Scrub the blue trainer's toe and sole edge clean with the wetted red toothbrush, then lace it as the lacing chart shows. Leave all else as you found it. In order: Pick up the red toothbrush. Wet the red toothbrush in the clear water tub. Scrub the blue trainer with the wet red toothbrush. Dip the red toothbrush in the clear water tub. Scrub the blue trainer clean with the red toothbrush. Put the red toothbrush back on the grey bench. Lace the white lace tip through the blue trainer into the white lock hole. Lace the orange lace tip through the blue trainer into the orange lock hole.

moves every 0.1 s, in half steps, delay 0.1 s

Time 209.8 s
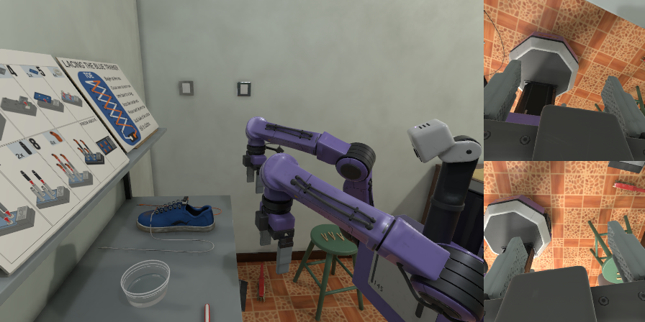C518 R512604472500600500472500596094e582562427 L520610380500600500472500596094e584580332

hold
R500498500 L500498500
R500490500e500492500 L500490500e500492500
R500482500e500482500 L500480500e500480500
R500470500e500468500 L500470500e499468498
R502460499e500458500 L502460499e499458498
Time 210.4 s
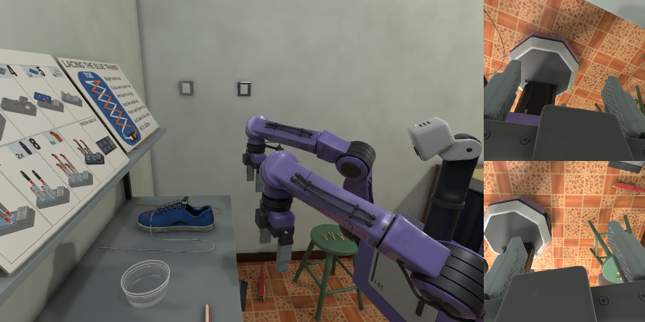C518 R512602472500600500472500596094e582561427 L520608380500600500472500596094e584579332

R502450499e500452500 L502450499e500452500
R500440500e501448502 L500440500e502448506
R500434500e501446504 L500434500e503446510
R500438500e501446504 L500440500e502446506
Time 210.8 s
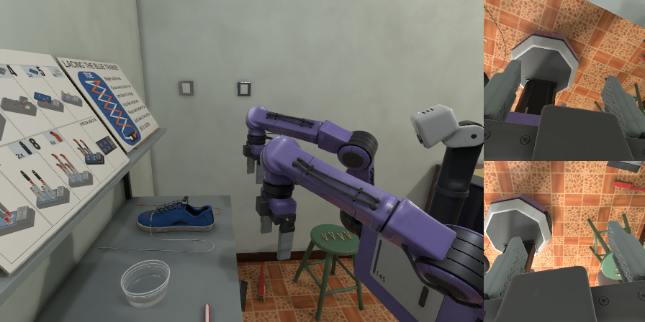C518 R512594472500600500472500596094e582554427 L520599380500600500472500596094e584571332

R500446500e501448502 L500446500e501446502
R500450500e500448500 L500450500e500448500
R500448500e500448500 L500448500e500448500
R500448500e500448500 L500448500e499448498
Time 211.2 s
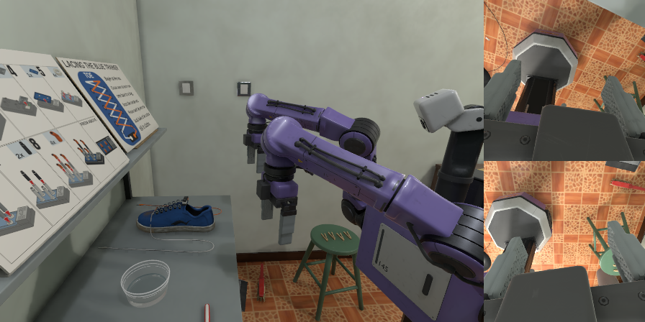C518 R512584472500600500472500596094e582545427 L520589380500600500472500596094e584562333

R500448500e500448500 L501448502e500448500
R500450500e500448500 L500450500e499448498
R500446500e500448500 L500446500e500448500
R502448499e500448500 L500448500e500448500
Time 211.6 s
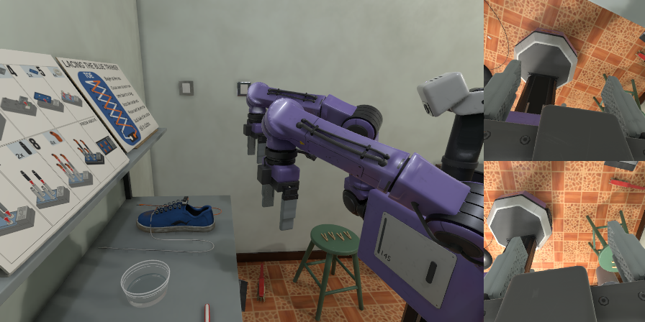C518 R512575472500600500472500596094e582536428 L520581380500600500472500596094e584553333

R502448499e502448499 L500448500e500448500
R502448499e500448500 L500448500e500448500
R500448500e500448500 L500448500e500448500
R500446500e500448500 L500446500e500448500
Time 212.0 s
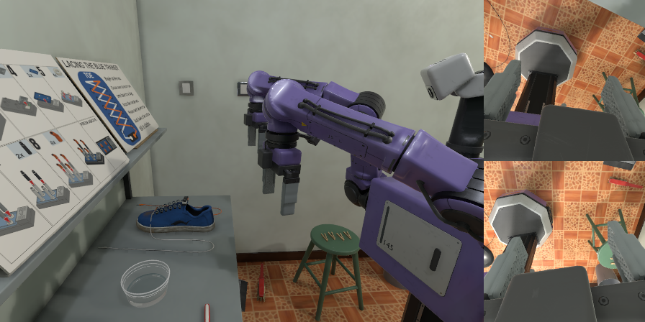C518 R513566472500600500472500596094e582527427 L520571380500600500472500596094e584545333

R500448500e500448500 L500448500e499448498
R500448500e500448500 L500448500e500446500
R500448500e500448500 L502448499e502446499
R500448500e500448500 L502448499e502446499
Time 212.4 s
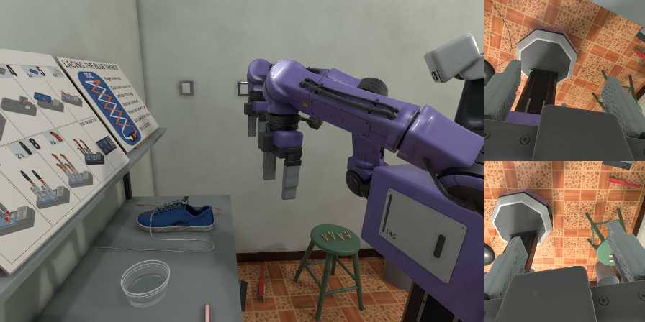C518 R512557472500600500472500596094e582518427 L520563380500600500472500596094e584536333

R500448500e500448500 L500448500e499448498
R500448500e500448500 L500448500e499448498
R500448500e500448500 L500448500e500448500
R500448500e500448500 L500446500e500448500
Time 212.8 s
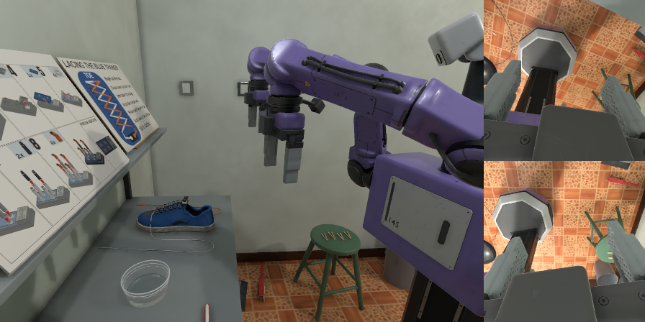C518 R512548472500600500472500596094e582509427 L520554380500600500472500596094e584527333

R500446500e500448500 L500446500e500446500
R502446499e499446498 L500448500e499446498
R502452499e499446496 L500454500e498446494
R502460499e498450494 L500460500e497450490
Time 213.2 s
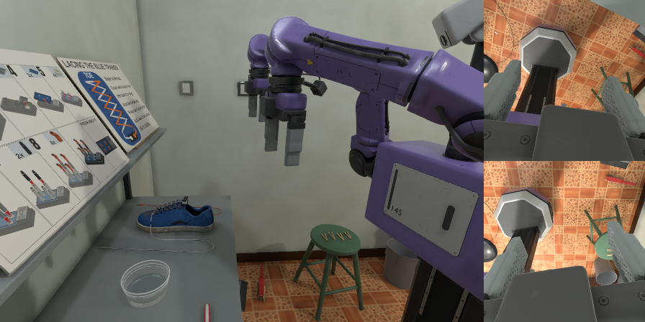C518 R512539472500600500472500596094e582500427 L520545380500600500472500596094e584518333

R500472500e499462496 L500470500e499462491
R500482500 L502482499
hold
hold
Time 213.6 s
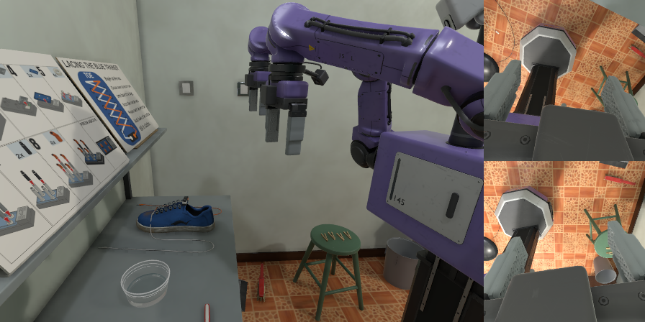C518 R513535472500600500472500596094e582493427 L520540380500600500472500596094e583511332

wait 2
L500498500
R500504500500500497500
R499520498500502493500
R498544494501502484500e484502509
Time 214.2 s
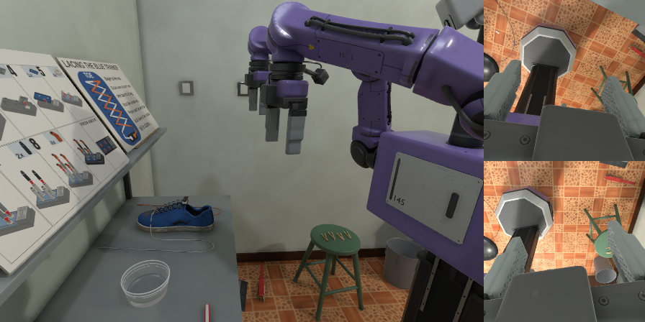C518 R513535472501600500472500596094e582493427 L520540380500600500472500596094e584510332

R499572491503502476500e479502515
R501596487504502468500e471504521
R506618481508502460500e460508526
R514634475511498453500e453512531
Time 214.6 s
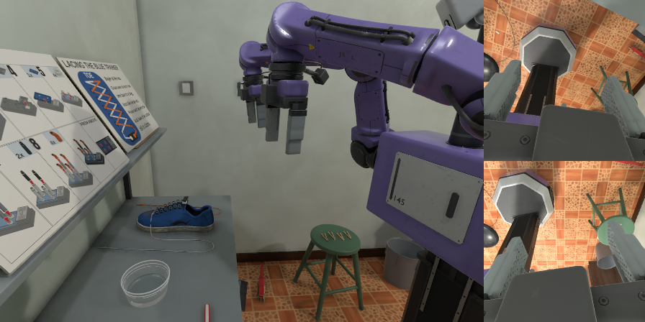C518 R512548470515599502473503596094e579493429 L520540380500600500472500596094e584510332

R523648466514494451500e447514536
R532656459515488450500e442518539
R542656452519482452500e440524543
R551654444520474456500e439530546
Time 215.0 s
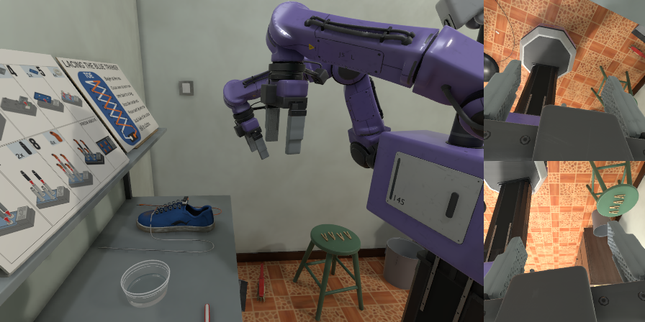C518 R517573465543589511471503596094e570495434 L520540380500600500472500596094e584510332

R554646434518466463500e440534550
R554636424515458472500e441536552
R551624414508454484500e444538555
R549610403502452496500e448540557
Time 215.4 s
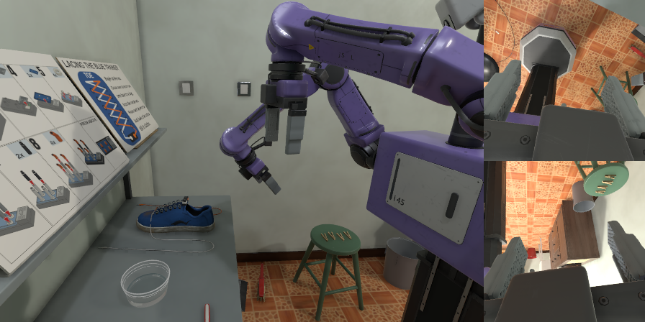C518 R526598454558576531452501588094e559501442 L520540380500600500472500596094e584510332

R542592391492452506500e453542558
R535574381483454517500e459544559
R527556373473456524500e464544560
R519536368466462532500e470544561
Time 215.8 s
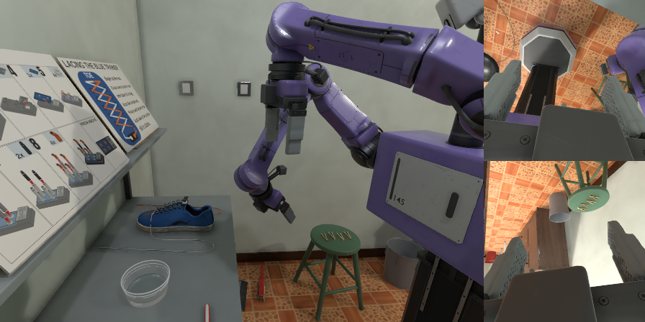C518 R533614435545579542429502571094e550509451 L520540380500600500472500596094e583510332

R512516366460470534500e475542557
R507498369456478534500e481540556
R502484376455484533500e484538553
R497472389456488531500e488534548
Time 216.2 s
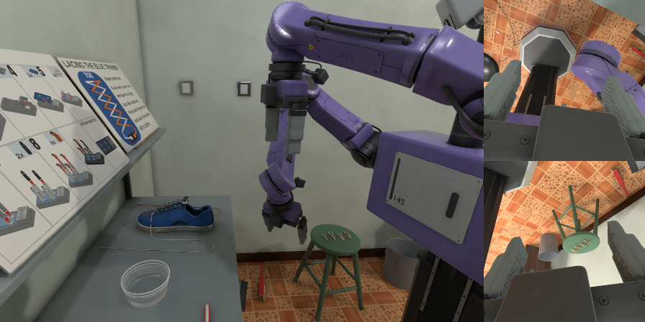C518 R535617413521593529417501556094e545516460 L520540380500600500472500596094e584510332

R496464405459492529500e491530543
R496464422465496523500e494524536
R496468439471498518500e497520530
R496474456479498512500e498514521
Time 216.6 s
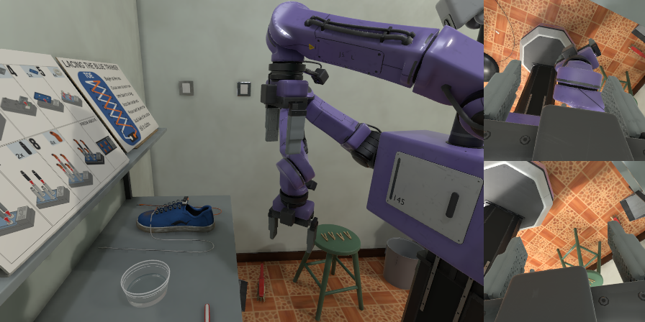C518 R534611397505600508415500552094e544521467 L520540380500600500472500596094e583510332

R497484475486500508500
hold
R500498497498500501500
hold
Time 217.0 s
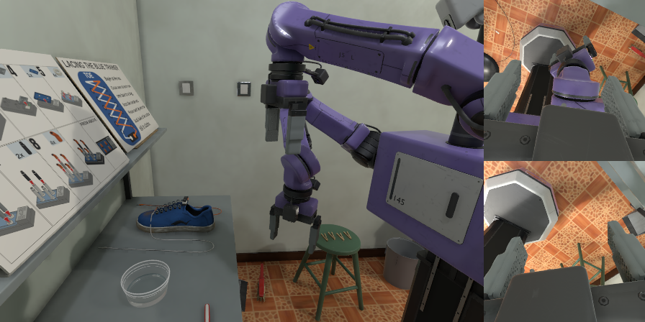C518 R534609392500600500415500552094e543523470 L520540380500600500472500596094e584510332

hold
hold
hold
L496500498500500503500
L491502494499500506500
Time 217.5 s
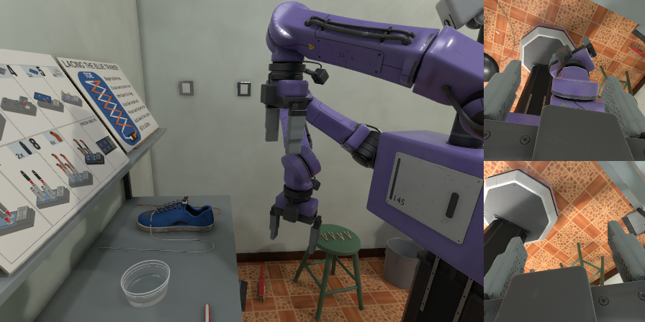C518 R534609392500600500415500552094e543523470 L520540380500600500472500596094e584510332

L483502487499500508500
L473504480498500514500
L463504475497500520500
L453504472497502527500
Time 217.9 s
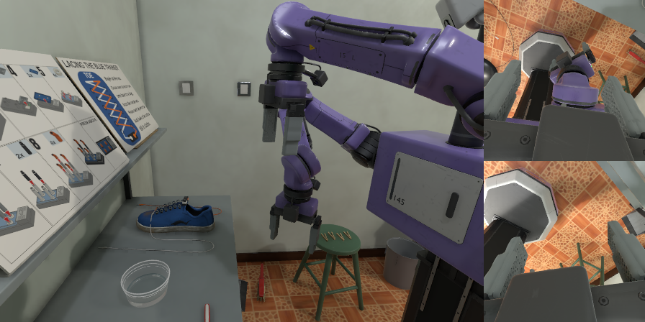C518 R534609392500600500415500552094e543523470 L517540379496600499472499596094e583510330

L445502471498502531500
L437500471500502537500
L431494469501502543500
L425486470503504549500
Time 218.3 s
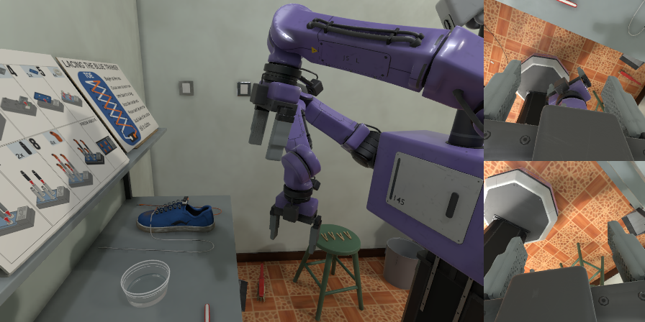C518 R534609392500600500415500552094e543523470 L508541374479598498473496596094e583511325

L424478476506508553500e509502444
L424468483509510557500e512504442
L428458492514512561500e513506436
L435444502521516564500e514512431
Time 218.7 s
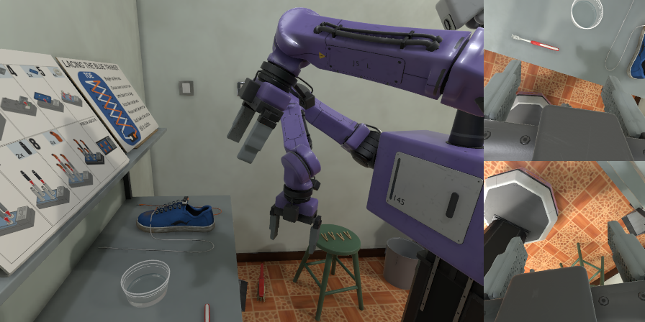C518 R534609392500600500415500552094e543523470 L495538369451587501479487597094e584512316

L447432511526520567500e516516427
L462418520532526568500e520520424
L483408527536530568500e523524422
R500498500 L496404515542528566500e528528416
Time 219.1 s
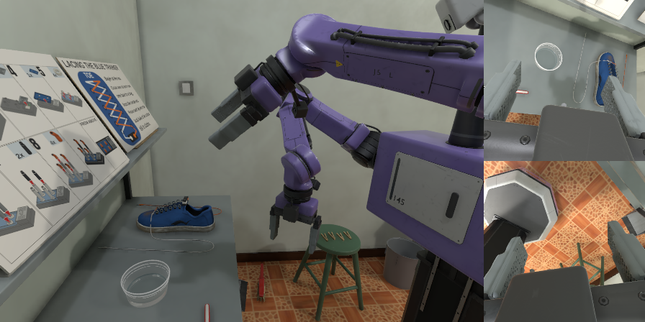C518 R534609392500600500415500552094e543523470 L485528371423562518497469595094e587514305

L504410482555524559500e536538406
L511424440563518551500e547546395
L521440409565516542500e559550394
L533460395561516533500e569548401
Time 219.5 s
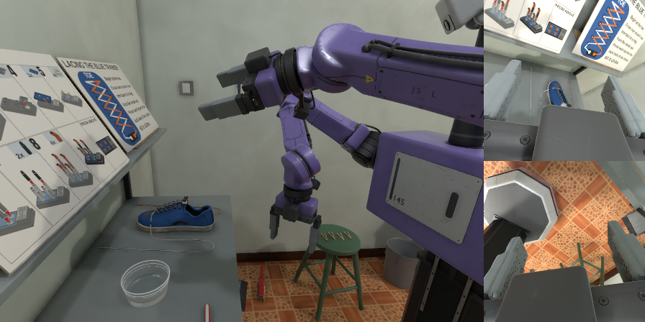C518 R534609393500600500415500552094e544523470 L485512369412523542525447581094e592519290

L549478401553520526500e576548411
L566498413546526516500e582546422
L579520428538532505500
L590542440531538495500e586546438
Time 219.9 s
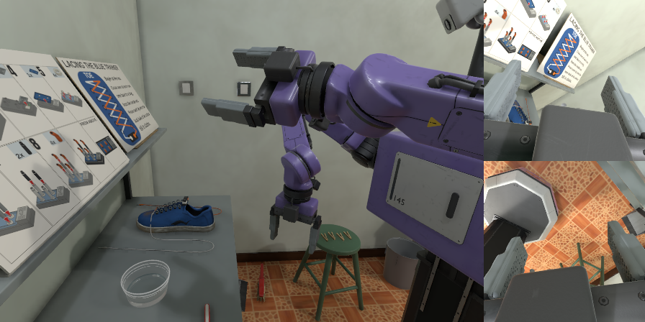C518 R534609392500600500415500552094e543523470 L492507352416492553542430557094e605527274

L598560452525542487500e582552446
L606578463518544480500e585550454
L611596472512544472500e584552462
L612606478506542464500e584550469
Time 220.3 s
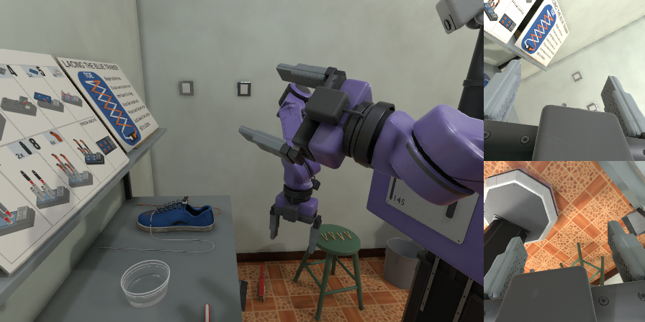C518 R534609392500600500415500552094e543523470 L508515343429486569549420534094e619536264

L612614484502540459500e579552476
L610616485497536455500e576548482
L607618487493532453500e568550488
L599616488491526453500
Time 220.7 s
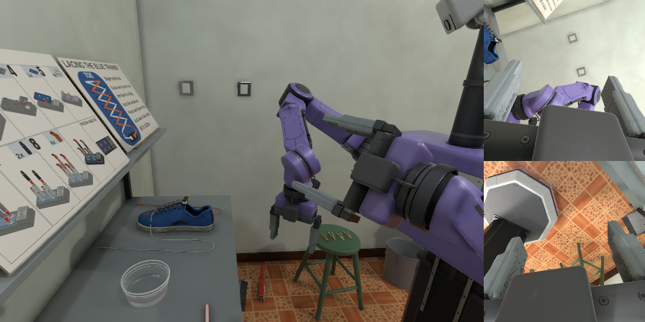C518 R534609392500600500415500552094e543523470 L527534340445497583537410522094e633545259

L593610490488522452500
L586604490487518455500
L579594490487514458500
L569584490488510462500
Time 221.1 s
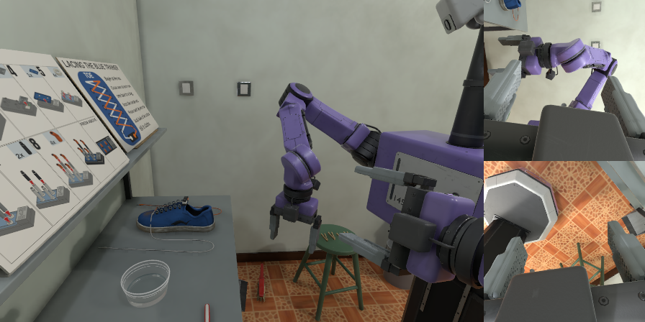C518 R534609392500600500415500552094e543523470 L544552338458515589515404523094e645552258

L559572490488508467500
L547560491489506471500
L537548493491504477500
L528536495493502483500
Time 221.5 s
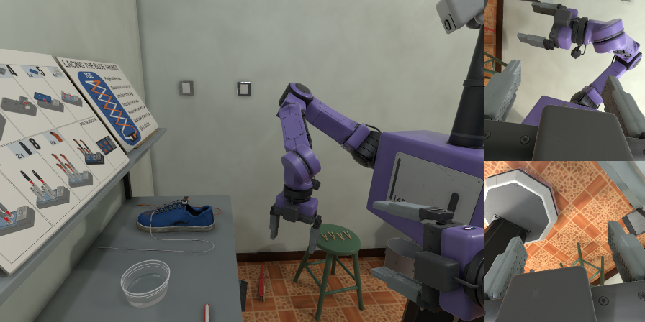C518 R534609392500600500415500552094e543523470 L555565336467528590497404529094e652558259

L518524497495500489500
L512512499
hold
hold
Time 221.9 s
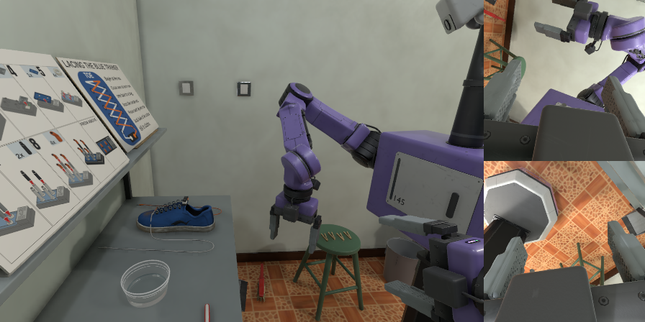C518 R534609392500600500415500552094e543523470 L558570336470534589489406532094e654560260

hold
hold
B500500508
B500500525
R500500497 B500500544
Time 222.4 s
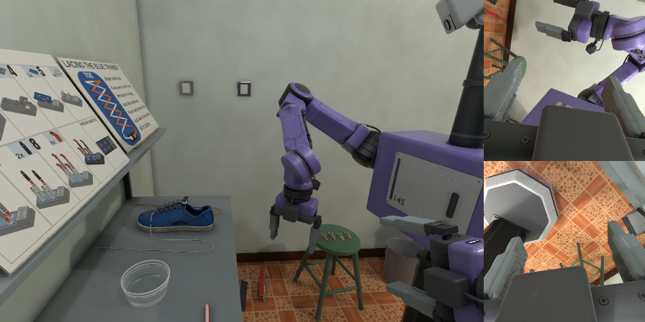C518 R534609392500600500414500552094e543523469 L559571335469534589489406532094e655560260

L502500496 B500500555
B500500557
B500500549
B500500534
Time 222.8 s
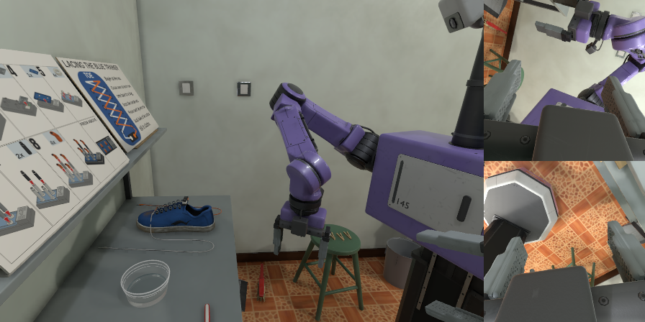C518 R535609376500600500408500539094e533523455 L568571324457534584484406530094e674560264

B500500515
R498500504
L497500502 B500500500
B500500503
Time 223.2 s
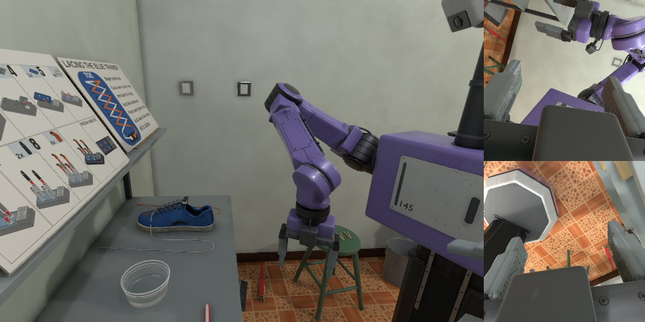C518 R537609370500600500406500533094e530523448 L573571320452534581483406529094e683560266

B500500505
B500500507
B500500509
B500500511
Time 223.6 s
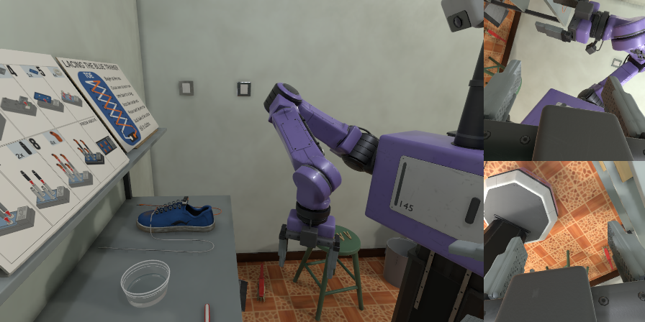C518 R537609369500600500405500532094e529523447 L574571319451534580482406529094e684560267

B500500511
B500500512
B500500514
B500500515
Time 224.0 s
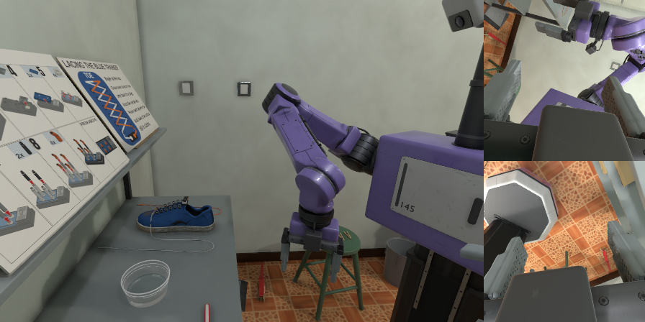C518 R538609366500600500404500529094e527523443 L576571317448534578481406529094e688560268

B500500515
B500500516
B500500517
B500500518
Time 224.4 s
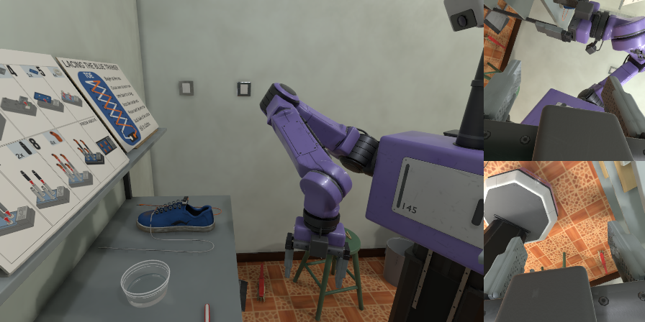C518 R539609361500600500403500524094e525523438 L580571315445534576480406528094e694560271

B500500518
B500500518
B500500518
B500500518
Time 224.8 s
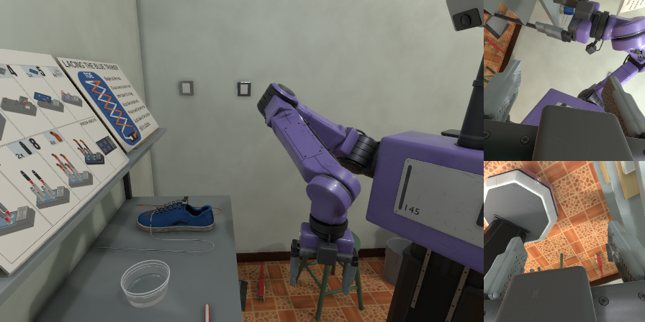C518 R541609356500600500402500519094e523523432 L584571312441534573479406527094e700560274

B500500518
B500500518
B500500517
B500500517
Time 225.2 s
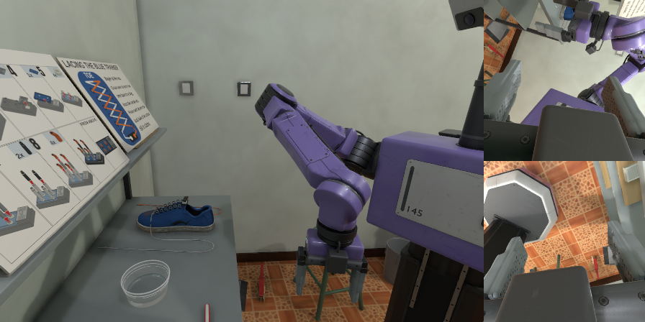C518 R543609351500600500401500514094e521523426 L588571309437534570477406525094e706560277

B500500516
B500500515
B500500514
B500500513
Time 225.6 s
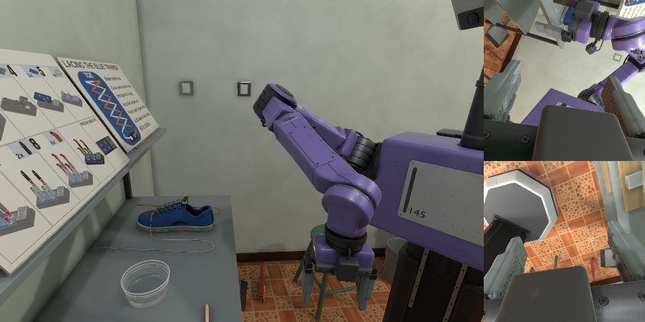C518 R546609347500600500400500509094e520523421 L592571307434534567476406524094e712560281

B500500512
B500500511
B500500510
B500500508
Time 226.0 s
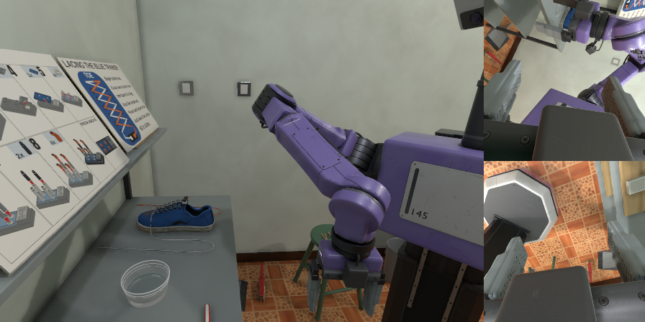C518 R547609344500600500400500505094e519523416 L596571305431534564475406523094e716560284

B500500506
B500500505
B500500504
hold
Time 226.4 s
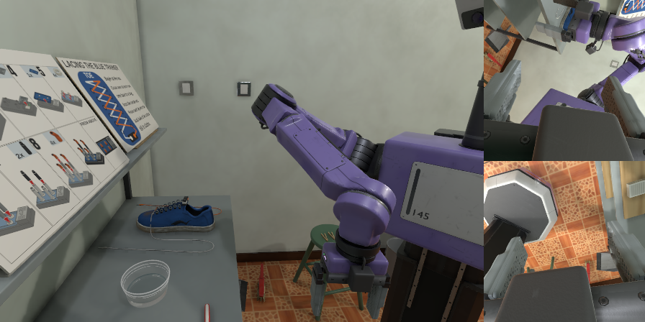C518 R548609342500600500400500503094e519523414 L597571304430534563475406523094e718560285

hold
hold
hold
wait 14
R451498525500496500500
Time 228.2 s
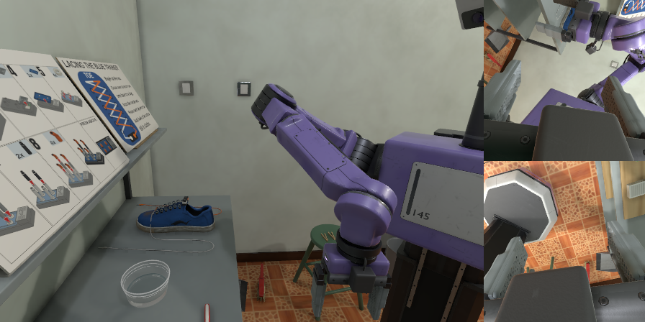C518 R549609341500600500400500503094e519523414 L598571304430534563475406523094e718560285

R403496550500492500500e476530586
R365496570500490500500e474544617
R356498577500490500500e479552618
R353506576500490500500e487556608
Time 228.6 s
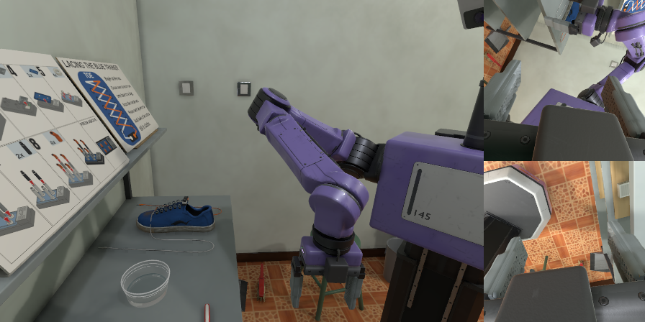C518 R536608347500600500400500500094e516526425 L598571304430534563475406523094e719560286

R354512575501490502500e494554595
R356524574501488502500e498556580
R356532574501488502500e501556566
R356538574501490502500e501552553
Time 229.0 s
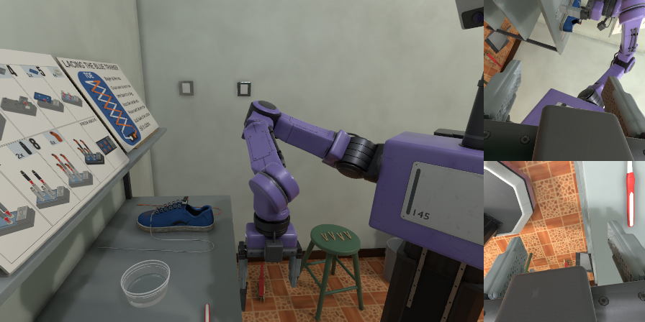C518 R512610360500600499400500494094e514536442 L598571304430534563475406523094e719560286

R364538571501490502500e501542536
R404528552e501528522
R448516527
hold
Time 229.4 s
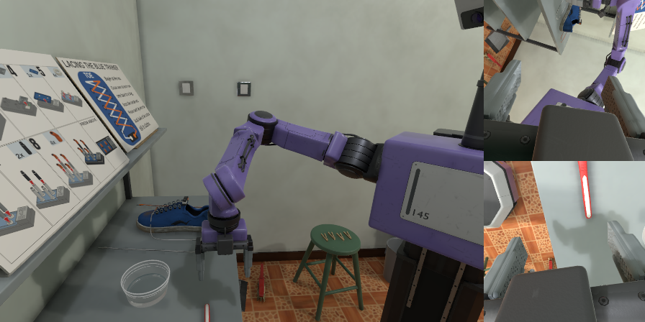C518 R489616371501600499401501488094e514544450 L598570304430534562475406523094e719560286

hold
hold
hold
R494524477500500500460
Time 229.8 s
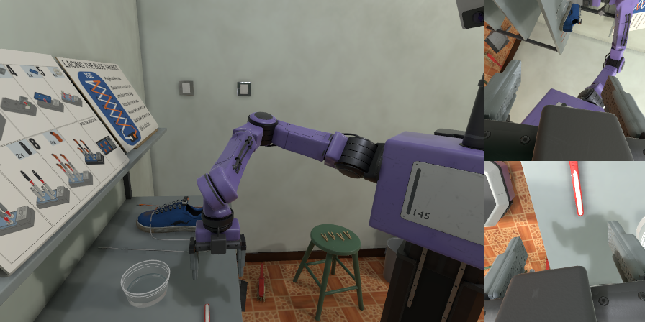C518 R487616372500600500401500487094e514544450 L598571304430534563475406523094e719560286

R489550454500500500460
R484570433500498500460
R482576427501498502473
R483574431
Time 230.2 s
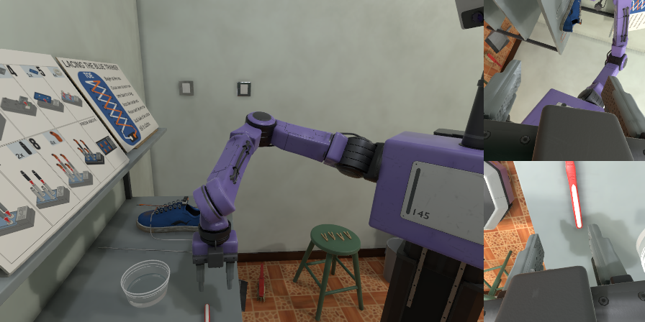C518 R486623367500600500401500487045e512543442 L598570304430534562475406523094e719560286

R487572441
R490564455e491528443
R495558472
R497554485
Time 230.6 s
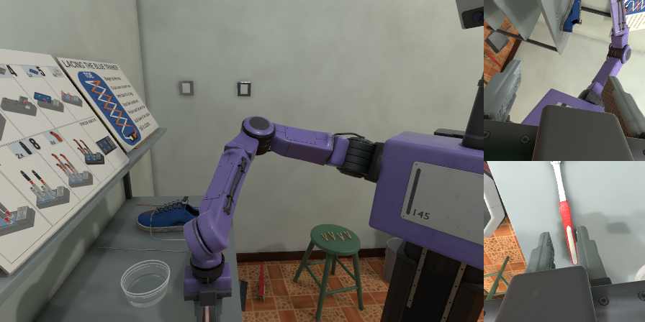C518 R483635356500600501401500486028e509546428 L598571304430534562475406523094e719560286

R498548494
R499534498
hold
hold
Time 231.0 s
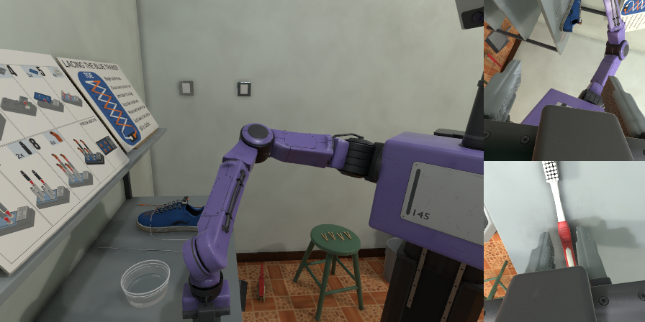C518 R483643354500600501401500486028e509550424 L598571304430534562475406523094e719560285

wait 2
R500502500
R500504500
R501508502
R501508502
